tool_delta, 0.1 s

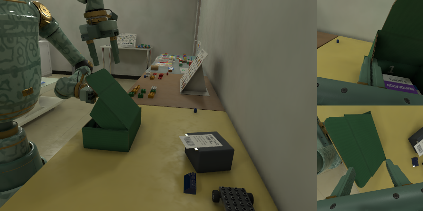R -169 109 729, 19 98 2, 95 -19 -24, 66. L -176 271 863, 99 8 -11, -11 2 -99, 2. Base. Camera 1176, 2 33 94, 100 -5 0

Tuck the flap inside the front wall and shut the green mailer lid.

R552495504504497490500 L499500500500499500498 B500500500
